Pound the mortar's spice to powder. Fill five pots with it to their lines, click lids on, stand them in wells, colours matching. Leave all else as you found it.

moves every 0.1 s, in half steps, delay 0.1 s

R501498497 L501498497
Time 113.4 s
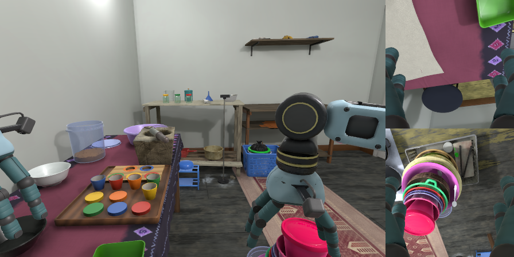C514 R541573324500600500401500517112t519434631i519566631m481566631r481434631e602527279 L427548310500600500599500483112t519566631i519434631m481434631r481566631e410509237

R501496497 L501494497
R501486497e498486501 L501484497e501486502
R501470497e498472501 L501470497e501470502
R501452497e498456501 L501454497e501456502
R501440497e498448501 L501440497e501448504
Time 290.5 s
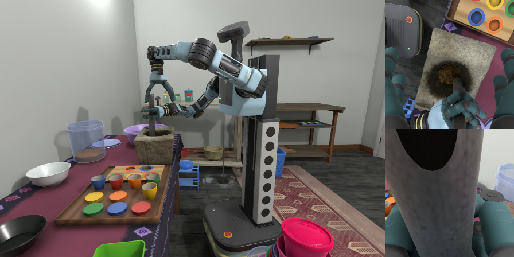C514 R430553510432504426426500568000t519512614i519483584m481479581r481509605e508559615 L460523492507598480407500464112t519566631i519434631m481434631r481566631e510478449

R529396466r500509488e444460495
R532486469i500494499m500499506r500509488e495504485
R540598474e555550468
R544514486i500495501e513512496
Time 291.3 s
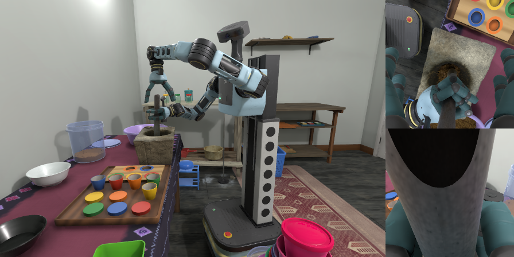C514 R440553505432504426426500568000t519512614i519483584m481480581r481511604e512563613 L459523492508598481407500464112t519566631i519434631m481434631r481566631e510478449

R533390529i500496501m500496502e457440550
R522480535e503476543
R520606536m500495501e573524517
R510534537e524488534
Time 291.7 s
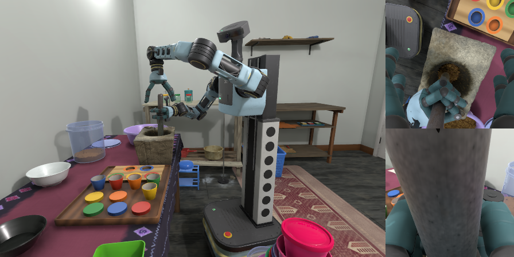C514 R444553510432503426426500568000t519512614i519483584m481480581r481511604e516561619 L459523492508598481407500464112t519566631i519434631m481434631r481566631e510478449

R501364535m500495500e427410553
R497324528m500495500e398390554
R502368514e421414536
hold
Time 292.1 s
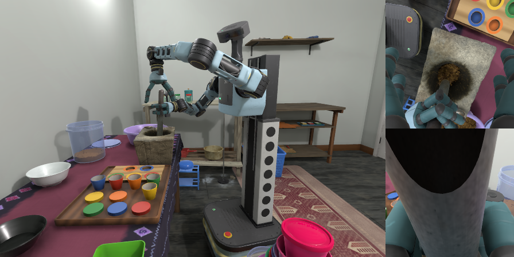C514 R443535515432503426426501568000t519512614i519483584m481479581r481510605e507550625 L459523492508598480407500464112t519566631i519434631m481434631r481566631e510478449

R508474499m500495501
hold
Rm500496502
R504494499505500496500
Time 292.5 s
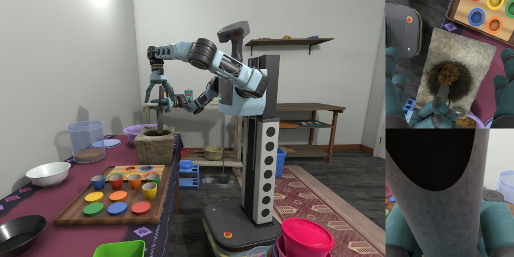C514 R444533515432503426426500568000t519512614i519483584m481479581r481510605e506549626 L460523492507598480407500464112t519566631i519434631m481434631r481566631e510478449

Rm500496503
Rm500497503
hold
R497564505m500497504
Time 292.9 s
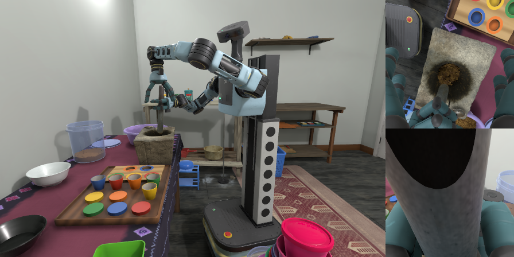C514 R444533515433503426426500568000t519512614i519483584m481479581r481510605e506549626 L460523492508598480407500464112t519566631i519434631m481434631r481566631e510478449

R486690515504500499500
R481704521e598582477
R483544518e506494511
R481384512m500498505e415408538
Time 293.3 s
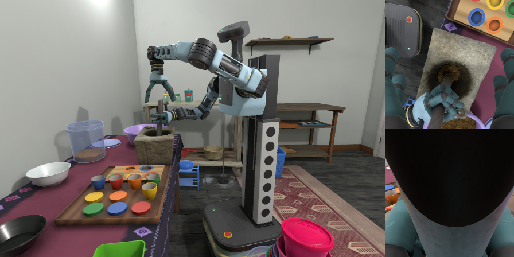C514 R441554517433501426426500567000t519512614i519483584m481479582r481509606e517559623 L460522492507598481407500464112t519566631i519434631m481434631r481566631e510478449

R468466510i500494499m500498505r500509488e447456519
R466608505i500494500r500509488
R473570494i500495501m500499506
R478402484505500496500
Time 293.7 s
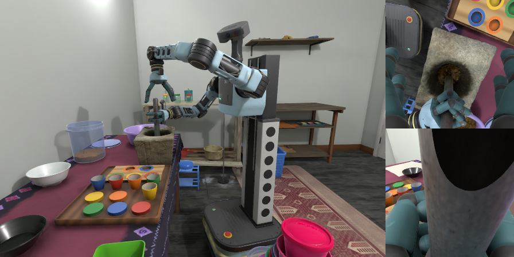C514 R434555518433502426426501567000t519512614i519483584m481479581r481510605e514558622 L460523492507598480407500464112t519566631i519434631m481434631r481566631e510478449

R479422475i500494499m500499506
R478576469
R493588465i500494500m500499506
R505428463i500495501m500498505
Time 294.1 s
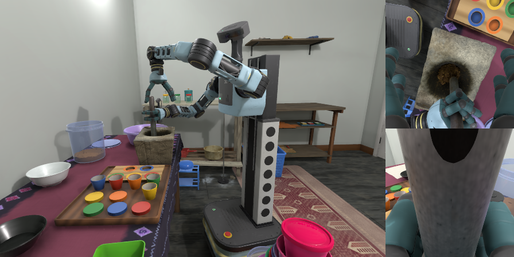C514 R430555513432503426426501568000t519512614i519483584m481480581r481510605e510559618 L460523492507598480407500464112t519566631i519434631m481434631r481566631e510478449

R514422460i500494500
R516568457i500494499
R528584464m500497504e533548460
R535424472i500495501e464476493
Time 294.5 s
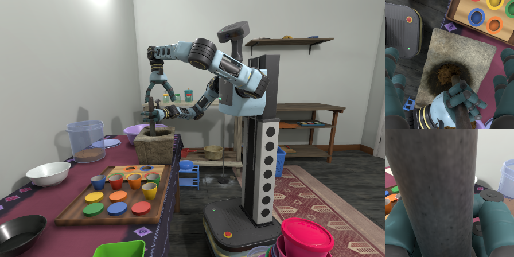C514 R432555507432504426426500568000t519512614i519483584m481480581r481510604e509562612 L460523492507598480407500464112t519566631i519434631m481434631r481566631e510478449

R542422480504500499500i500494499m500498505r500508488e469474508
R543568482e552538479
R546584494i500494500e555538495
R546422506i500495501e474468523
